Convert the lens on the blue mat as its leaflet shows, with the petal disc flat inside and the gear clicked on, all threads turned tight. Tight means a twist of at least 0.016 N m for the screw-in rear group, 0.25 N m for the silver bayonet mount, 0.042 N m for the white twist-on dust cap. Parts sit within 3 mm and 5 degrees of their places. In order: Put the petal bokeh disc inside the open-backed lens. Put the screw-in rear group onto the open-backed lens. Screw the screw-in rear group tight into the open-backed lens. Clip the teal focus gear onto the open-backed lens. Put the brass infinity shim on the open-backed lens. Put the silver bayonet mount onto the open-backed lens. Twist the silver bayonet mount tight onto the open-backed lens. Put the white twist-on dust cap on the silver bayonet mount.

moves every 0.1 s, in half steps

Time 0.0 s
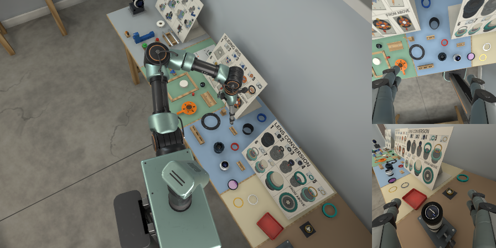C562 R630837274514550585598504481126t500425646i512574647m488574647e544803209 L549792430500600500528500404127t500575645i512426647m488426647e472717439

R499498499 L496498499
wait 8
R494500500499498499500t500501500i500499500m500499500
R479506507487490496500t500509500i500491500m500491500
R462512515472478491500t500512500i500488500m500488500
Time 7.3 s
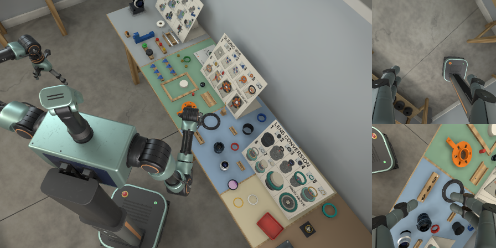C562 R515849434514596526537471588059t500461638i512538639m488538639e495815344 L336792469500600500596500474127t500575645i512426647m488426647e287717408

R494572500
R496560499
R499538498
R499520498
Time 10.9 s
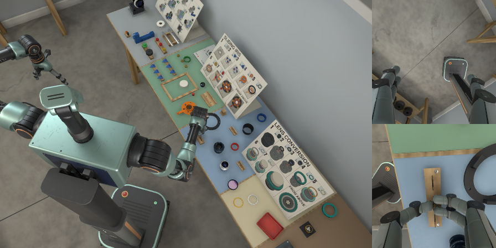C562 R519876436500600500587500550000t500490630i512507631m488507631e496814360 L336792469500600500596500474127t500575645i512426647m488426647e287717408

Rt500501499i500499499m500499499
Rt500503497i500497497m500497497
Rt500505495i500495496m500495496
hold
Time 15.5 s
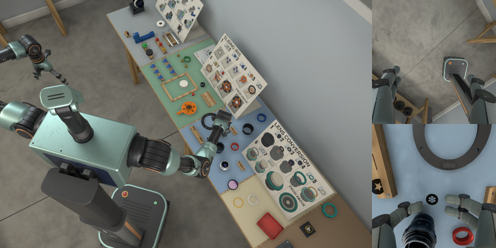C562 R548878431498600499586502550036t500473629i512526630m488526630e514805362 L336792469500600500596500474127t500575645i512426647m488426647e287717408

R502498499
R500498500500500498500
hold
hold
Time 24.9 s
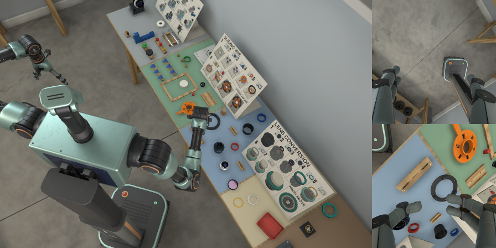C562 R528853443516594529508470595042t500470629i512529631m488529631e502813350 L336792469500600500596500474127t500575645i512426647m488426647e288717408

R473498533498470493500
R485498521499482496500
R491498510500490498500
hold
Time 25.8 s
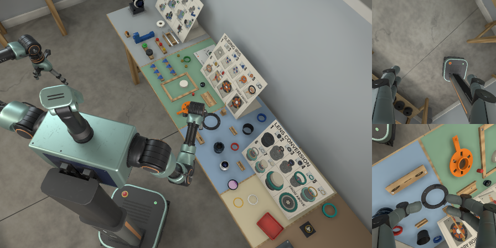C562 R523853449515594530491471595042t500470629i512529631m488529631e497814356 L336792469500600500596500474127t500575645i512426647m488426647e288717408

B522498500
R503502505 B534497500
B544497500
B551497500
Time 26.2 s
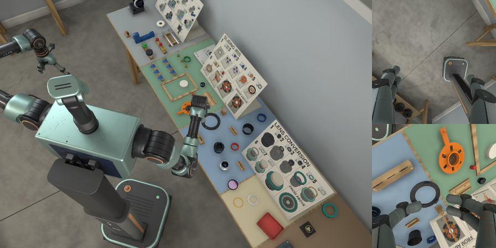C562 R527853461515594531491470595042t500470629i512529631m488529631e501814368 L340792481500600500597500474127t500575645i512426647m488426647e292717421

B556496501
B558496501
B557496500
B555496500
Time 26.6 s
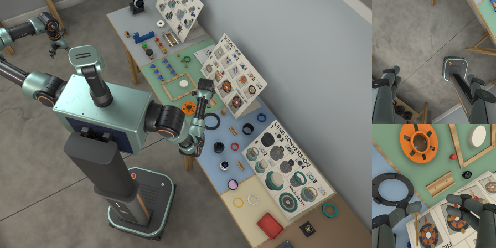C562 R536853486514594530491471595042t500470629i512529631m488529631e509814392 L349792506500600500597500474127t500575645i512426647m488426647e300717444

B549496500
B542497500
B534497500
B521498500
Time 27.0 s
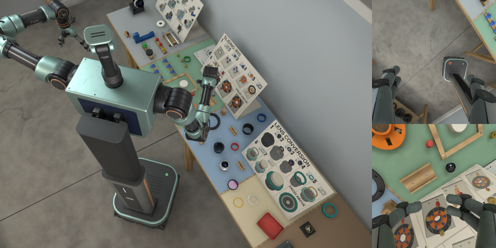C562 R542853504514594530491471595042t500470629i512529631m488529631e516814410 L356792524500600499597500474127t500575645i512426647m488426647e306718462

B510499500
hold
hold
hold
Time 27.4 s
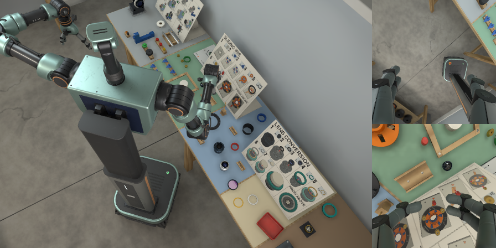C562 R543853505514594530491471595042t500470629i512529631m488529631e517814412 L356792525500600500597500474127t500575645i512426647m488426647e307718464

hold
hold
hold
hold
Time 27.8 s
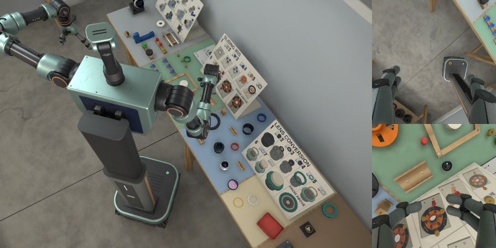C562 R543853506514594530491471595042t500470629i512529631m488529631e517814413 L356792526500600500597500474127t500575645i512426647m488426647e308717465

hold
hold
R491508510494490500500
R481520526485480500500
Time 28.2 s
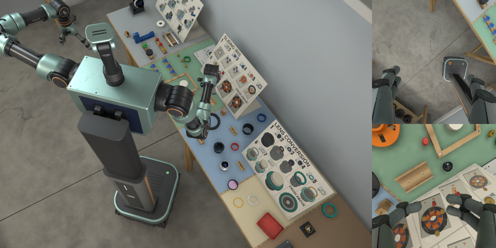C562 R542854507513595529489473595042t500470629i512529631m488529631e516814414 L356792525500600500597500474127t500575645i512426647m488426647e307717464

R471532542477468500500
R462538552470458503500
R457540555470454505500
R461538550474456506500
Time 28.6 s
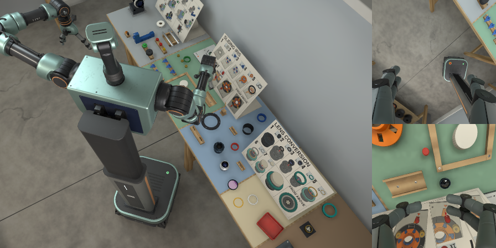C562 R534862517506599512462491592042t500470629i512529631m488529631e509810434 L356792526500600500597500474127t500575645i512426647m488426647e308717464

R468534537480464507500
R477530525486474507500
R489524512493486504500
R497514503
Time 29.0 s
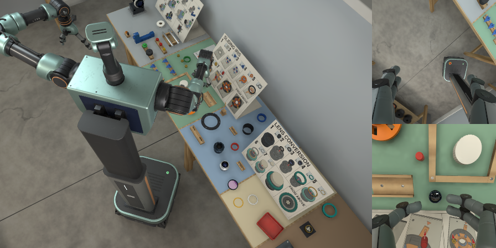C562 R529869524500600500444500583042t500470629i512529631m488529631e507804447 L356792526500600500597500474127t500575645i512426647m488426647e307717464

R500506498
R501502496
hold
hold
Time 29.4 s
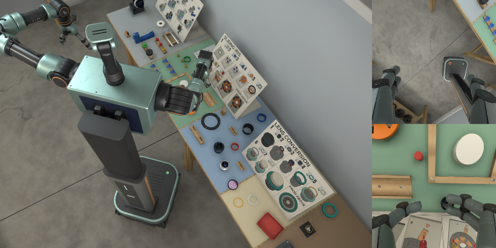C562 R529871524500600500444500583042t500470629i512529631m488529631e507804447 L356792526500600500597500474127t500575645i512426647m488426647e307717464

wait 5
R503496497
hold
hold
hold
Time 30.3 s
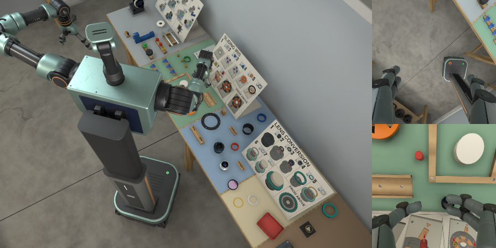C562 R529870524500600500444500583042t500470629i512529631m488529631e508804447 L356792526500600500597500474127t500575645i512426647m488426647e307717464

R500474498502500499500
R500448500507500498500
R500428506516500496500
R501416513527500492500
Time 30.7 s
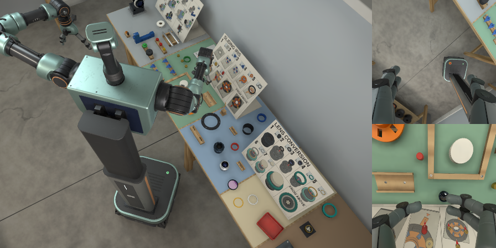C562 R529863524501600504444497583042t500470629i512529631m488529631e507806444 L356792526500600500597500474127t500575645i512426647m488426647e307717464

R500412515531500491500
R501418513531500491500
R501432511527500492500
R502446509520500495500
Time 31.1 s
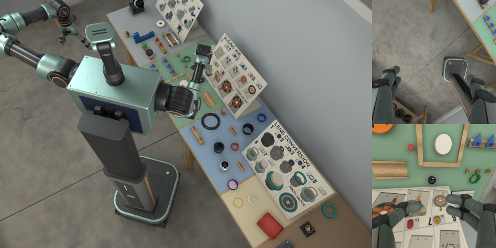C562 R529843529509595529443481580042t500470629i512529631m488529631e504809438 L356792525500600500597500474127t500575645i512426647m488426647e307717464

R501466504513500497500
R501482502507500498500
R500492500
R500496498
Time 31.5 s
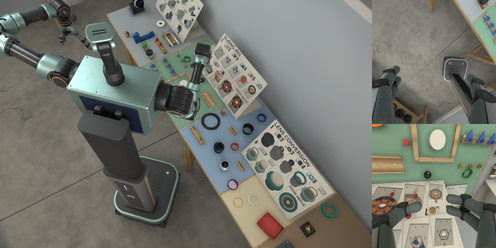C562 R529838530510593534442478579042t500470629i512529631m488529631e503810437 L356792526500600500597500474127t500575645i512426647m488426647e307717464

hold
hold
R503504497 L501502496
R502516499e502518500 L501516496e502512500
R500532498e501536502 L499532496e502534500
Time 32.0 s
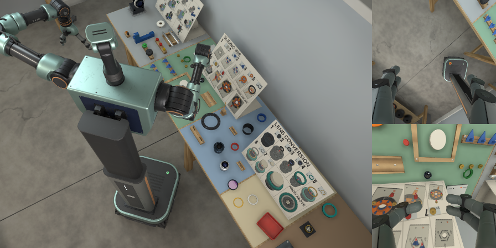C562 R529840530510593534442477579042t500470629i512529631m488529631e504811437 L356794526500600500597500474127t500575645i512426647m488426647e308718465

R500544498e500544500 L501544496e502542500
R500548498e500542498 L501548496e501540502
R500546498e500540498 L499544496e501538502
R501536496e502540500 L501534494e502536500
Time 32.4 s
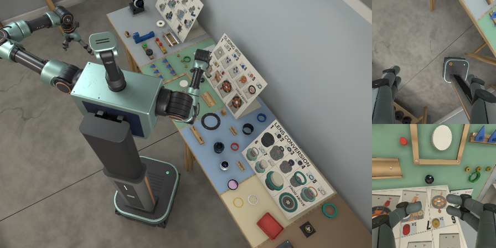C562 R529851530510593534442478579042t500470629i512529631m488529631e503821437 L356805526500600500597500474127t500575645i512426647m488426647e307728465

R501518496e503532503 L501518494e502524499
hold
R502498499
hold
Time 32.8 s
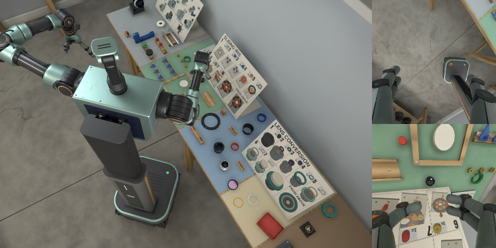C562 R529853530510593534442478579042t500470629i512529631m488529631e503825437 L356807526500600500597500474127t500575645i512426647m488426647e307732464

hold
hold
R501514502491500504500
R502530507480498507500
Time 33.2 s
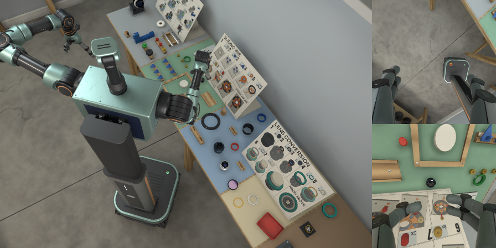C562 R529855530509595530443480580042t500470629i512529631m488529631e504824439 L356807525500600500597500474127t500575645i512426647m488426647e307732464

R503544513469498509500
R504552516462500511500
R503550513467500510500
R502542509475500508500
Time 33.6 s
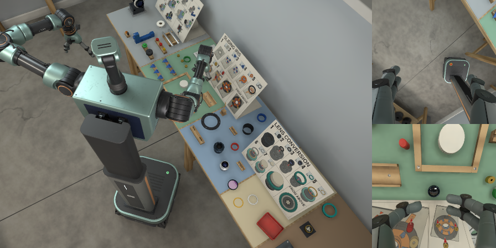C562 R529867533501600505443497582042t500470629i512529631m488529631e508815452 L356807526500600500597500474127t500575645i512426647m488426647e307732464

R500532502484498504500
R500520498
R501510496500500500500
hold
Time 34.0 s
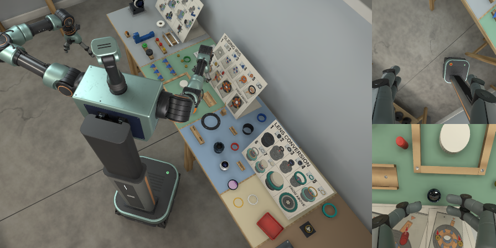C562 R529871533500600500443500582042t500470629i512529631m488529631e508811456 L356807526500600500597500474127t500575645i512426647m488426647e307733464

hold
hold
hold
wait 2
R499516498
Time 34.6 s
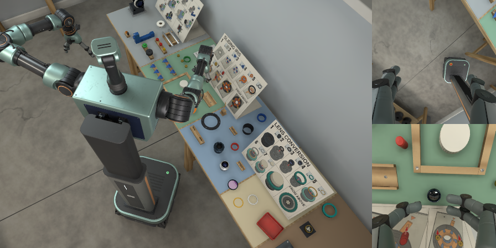C562 R529871534500600500443500582042t500470629i512529631m488529631e508812456 L356807526500600500597500474127t500575645i512426647m488426647e307732464

R497534497
R499534498
R500520498
R500508498
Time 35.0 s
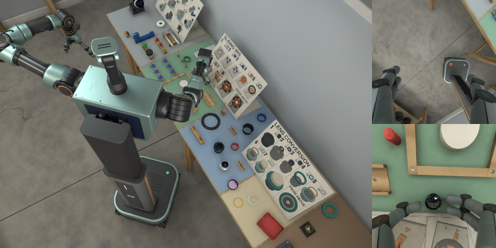C562 R529878534500600500443500582042t500470629i512529631m488529631e508811457 L356807526500600500597500474127t500575645i512426647m488426647e307732464

hold
hold
Rt500505500i500495500m500495500
Rt500506500
Ri500495500m500495500
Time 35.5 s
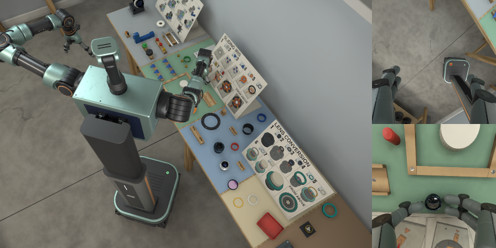C562 R529878534500600500443500582033t500475629i512525631m488525631e508811457 L356807526500600500597500474127t500575645i512426647m488426647e307732464

Ri500495500m500495500
Rt500502500i500495500m500495500
Ri500495500m500495500
Rt500503500i500495500m500495500
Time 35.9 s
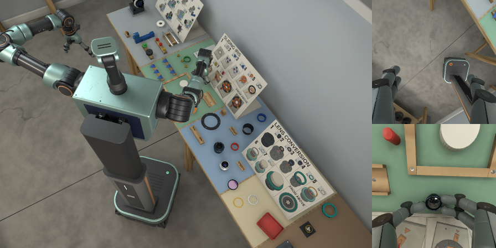C562 R529878534500600500443500582026t500477630i512520631m488520631e508811457 L356807526500600500597500474127t500575645i512426647m488426647e307732464

Rt500503500i500495500m500495500
Rt500499500i500499500m500495500
Rt500501499i500498499m500498499
Rt500505497i500495497m500496497
R503500497t500508497i500494497m500495497
hold
Rt500508497i500493497m500494497
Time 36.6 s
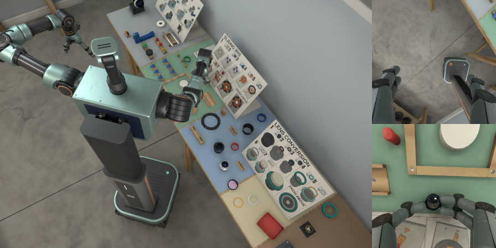C562 R529878534500600500443500582023t500477629i512518631m488517631e508811457 L356807526500600500597500474127t500575645i512426647m488426647e307732464

Rm500493497
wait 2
R501478496t500509496
R500454498502498500500
R500434498509488498500
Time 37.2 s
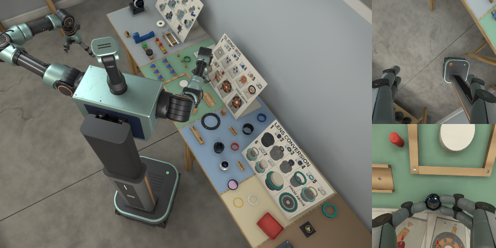C562 R529873534500600501442499582023t500478630i512518631m488517631e508812456 L356807526500600500597500474127t500575645i512426647m488426647e307732464

R499422498514474495500
R495426497521460491500i500492496m500492496
R495434497528452486500t500510495i500491496
R495444497527450484500t500511495m500491495
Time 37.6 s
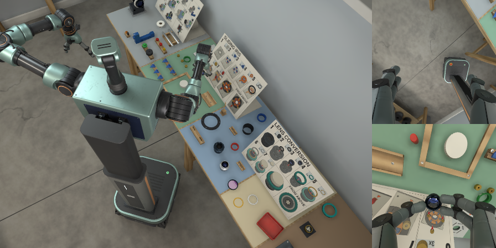C562 R528858534505598517422493562023t500478630i512518631m488517631e505818449 L356807526500600500597500474127t500575645i512426647m488426647e307732464

R496450499525454484500
R498460500520464484500
R499472498514474487500
R499482498508484492500
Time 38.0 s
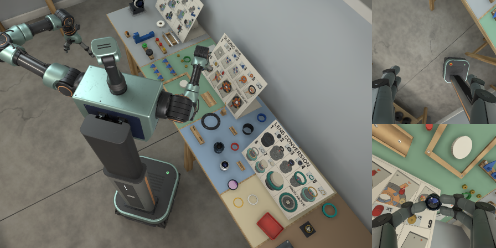C562 R527849534509594533407495537023t500478630i512518631m488517631e503822443 L356807525500600500597500474127t500575645i512426647m488426647e307732464

R500488498505492497500
R500494498502496499500
hold
hold
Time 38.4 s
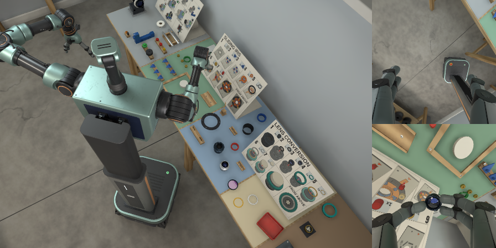C562 R527847535509593536406497533023t500478630i512518631m488517631e502823442 L356807526500600500597500474127t500575645i512426647m488426647e307732464

hold
B497500498
B490498491
L500496494 B478496482
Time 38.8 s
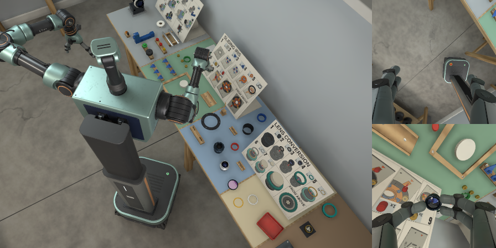C562 R528848533510593535406497534023t500478630i512518631m488517631e503822440 L357808526500600499596500473127t500575645i512426647m488426647e308732464

B466495472
B456494464
B448493458
B441492452
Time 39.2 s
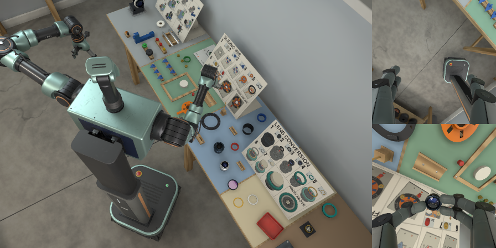C562 R540847497514593534411496545023t500478630i512518631m488517631e503823413 L370807511500600500592500461127t500575645i512426647m488426647e312733458

B438493449
B435493446
B438492448
B439492449
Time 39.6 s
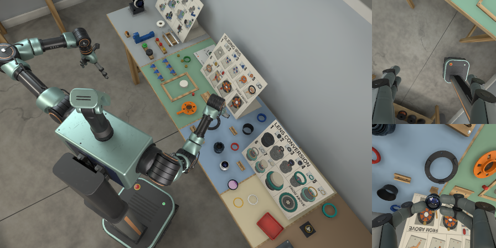C562 R549847451519593532419496559023t500478630i512518631m488517631e500823374 L383807492500600500585500447127t500575645i512426647m488426647e318732449

B445493454
B450494459
B458494466
B469496474
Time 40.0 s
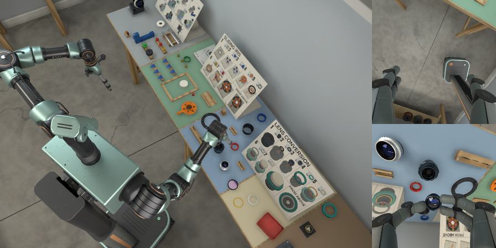C562 R551847416523593529427496568023t500478630i512518631m488517631e492822345 L390807476500600500578500437127t500575645i512426647m488426647e322731441

B480497482
B492499493
hold
hold
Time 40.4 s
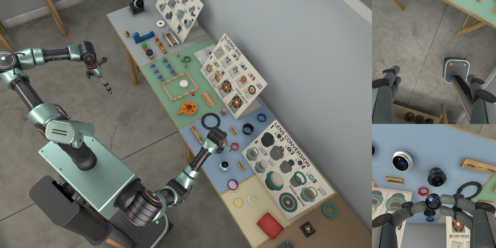C562 R550847410523593529428496570023t500478630i512518631m488517631e489822337 L391807474500600500577500436127t500575645i512426647m488426647e322732440

hold
hold
hold
hold
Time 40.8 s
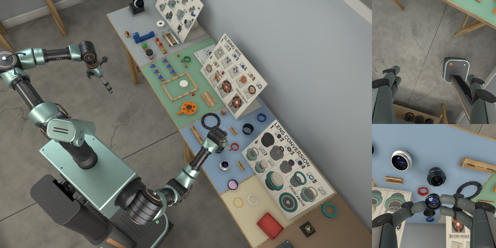C562 R550847411523593529428497570023t500478630i512518631m488517631e489823337 L392807475500600500577500436127t500575645i512426647m488426647e322732440

hold
hold
hold
hold
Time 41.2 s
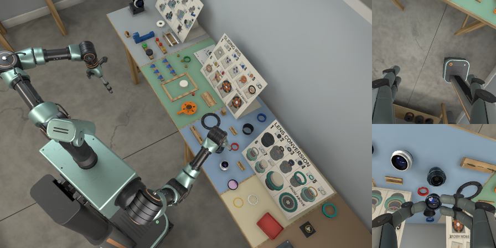C562 R551848411523593529428497570023t500478630i512518631m488517631e489822337 L392807475500600500577500436127t500575645i512426647m488426647e322732440

R499506496e500508502 L499506494e502506500
R499520494e500522502 L499518494e502518500
R499528496e502530502 L497526496e502526500
R502522498e502524502 L498522498e502520500
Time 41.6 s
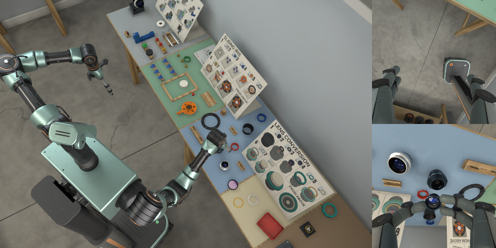C562 R550852411523593529428497570023t500478630i512518631m488517631e489827337 L392812475500600500577500436127t500575645i512426647m488426647e322736440

R502510498 L499510496
R500500498
hold
hold
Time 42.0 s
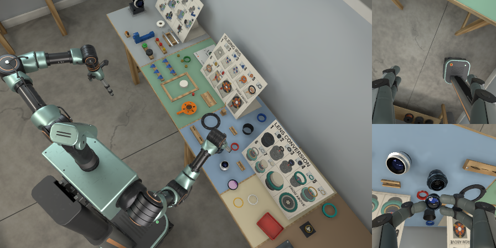C562 R550853411523593529428497570023t500478630i512518631m488517631e489828337 L392813475500600500577500436127t500575645i512426647m488426647e322738440

hold
R500502500492484500500
R500506502484468499500
R499508504477450498500
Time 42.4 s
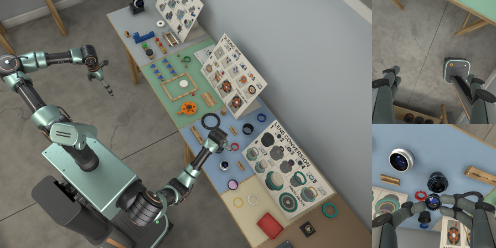C562 R550854411520595524418502557023t500478630i512518631m488517631e491827339 L392813475500600500577500436127t500575645i512426647m488426647e322738440

R499510506471434499500
R498512509470424502500
R498512509470422504500
R497512507475424507500
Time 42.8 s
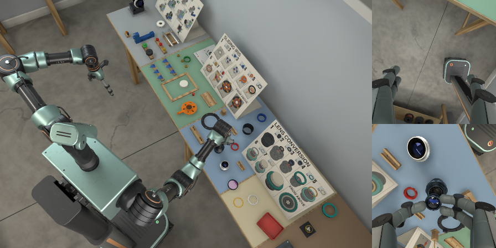C562 R550857413508599510400508503023t500478630i512518631m488517631e496820347 L392813475500600500577500436127t500575645i512426647m488426647e322738440

R499510506479430508500
R499510504483444507500
R498510502489458506500
R500510498495478505500t500509495i500493497m500492496
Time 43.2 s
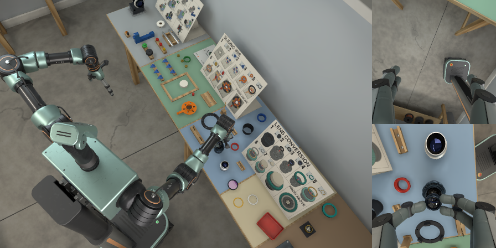C562 R549860415500600500406500465023t500478630i512518631m488517631e500814353 L392813475500600500577500436127t500575645i512426647m488426647e322738440

R501510496t500508496i500494498m500493497
hold
R500500498
hold
hold
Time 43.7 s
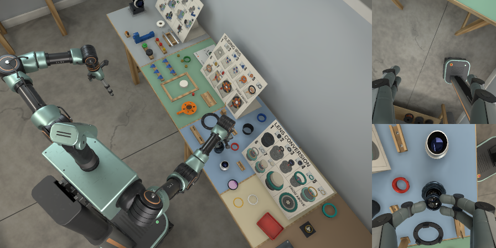C562 R549862415500600500407500465023t500478630i512518631m488517631e500814353 L392813475500600500577500436127t500575645i512426647m488426647e322738440

hold
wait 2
R499506496
R499512496
R499512496500498498500
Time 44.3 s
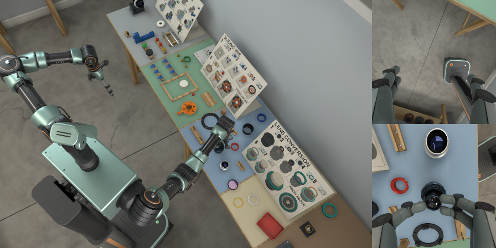C562 R549863415500600500407500464023t500478630i512518631m488517631e500814353 L392813475500600500577500436127t500575645i512426647m488426647e322738440

R499506496
R499502496
hold
hold
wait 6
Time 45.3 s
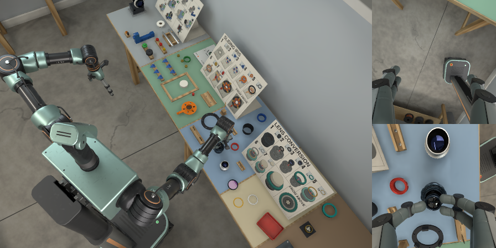C562 R549864414501600500407500464023t500478630i512518631m488517631e499814352 L392813475500600500577500436127t500575645i512426647m488426647e322738440

R499506496
R499514496
R499516496
R500514498502506500500
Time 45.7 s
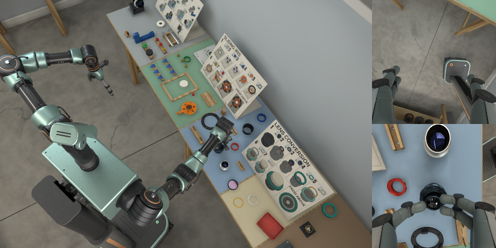C562 R549867415501600500407501464023t500478630i512518631m488517631e499815352 L392813475500600500577500436127t500575645i512426647m488426647e322738440

R500510498502534500500i500493497m500493496
R499508496500564502500t500510495m500492496
R500504498500590502500i500491496m500490495
R500504498500604502500
